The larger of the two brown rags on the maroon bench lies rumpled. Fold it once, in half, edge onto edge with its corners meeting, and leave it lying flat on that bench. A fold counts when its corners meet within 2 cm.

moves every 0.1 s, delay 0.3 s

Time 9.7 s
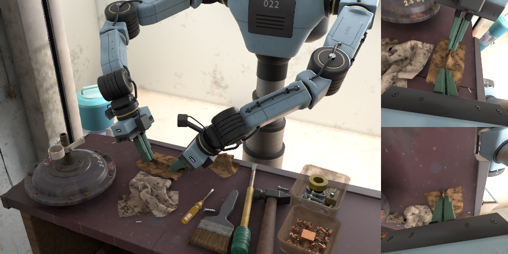C531 R475657468536591481546500589002e451587551 L490656460439573529543500590002e586599481

R498485499490500506500 L500485498490500505500
R498481497486500508500 L499481497487500507500
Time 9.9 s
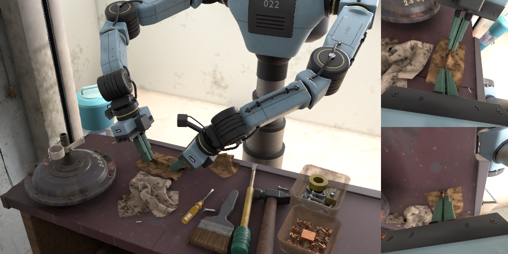C531 R475657468536591481546500589002e451587551 L490656460439573529543500590002e586599481

R496482493484500509500 L496481494485500509500
R494484489484500509500 L494484490485500509500
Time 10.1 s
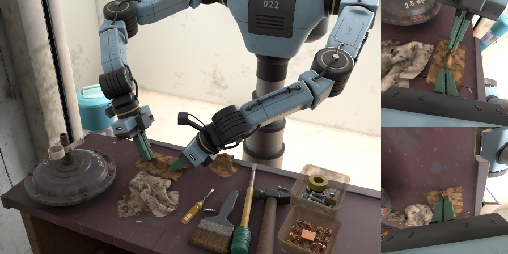C531 R474656469533592478546505588002e449586553 L490654459437573526543505590002e590599479

R492487486485500509500 L492487486486500509500
R491491485486500508500 L492491485486500508500
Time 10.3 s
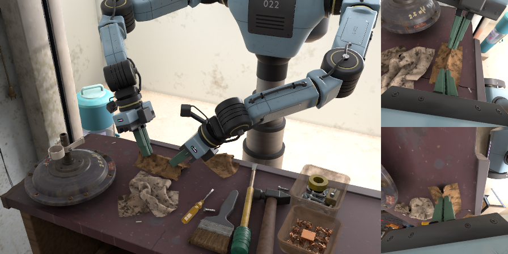C531 R474652468528591469546516587002e446583557 L490650459434572519543515589002e594598476

R492495487488500507500 L493495487488500507500
R494498491490500505500 L495498490491500505500
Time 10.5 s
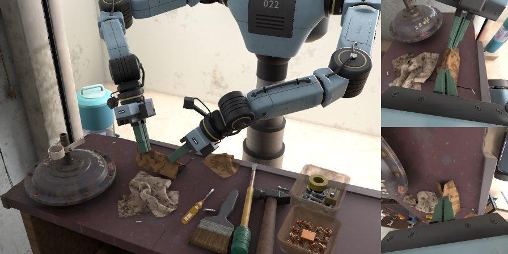C531 R473649466522588458544529585002e444582560 L489647457429569511541528587002e598597474

R497499495 L497499494495500503500
R499499498498500501500
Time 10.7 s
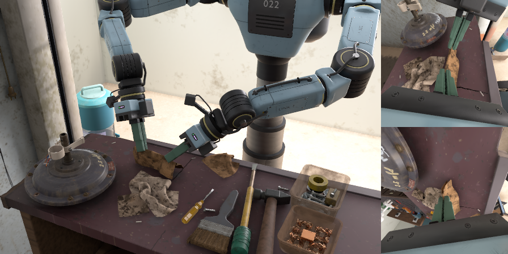C531 R471647463517584449542541581002e444582561 L487645454425566504539539583002e599597474

L500500500
hold
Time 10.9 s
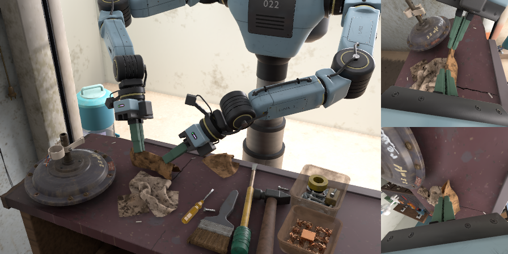C531 R470646460513581443540549578002e443582562 L486644451422563500537547580002e599598474

hold
hold
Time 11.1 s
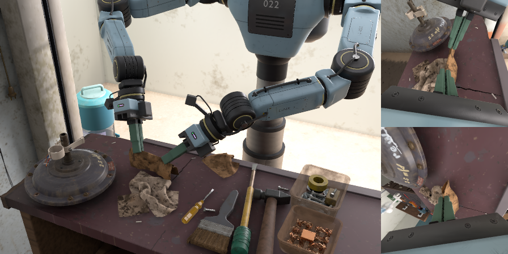C531 R469646460513580441540550577002e443582562 L485644451421562499537548579002e599598474

hold
hold
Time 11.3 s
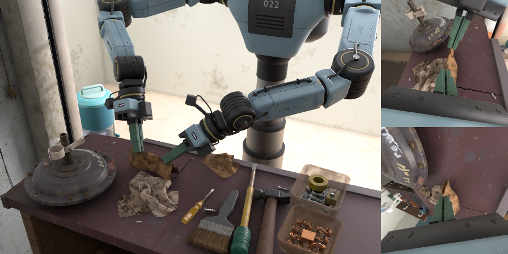C531 R470646460513580441540550577002e443582562 L485644451421562499537548579002e599598474

R501501501
R502504503 L502503503e503498498
R504508506501499500500 L504507507
R506509511501498500500 L507508512500499500500
R508508515500498500500 L510508517500498500500
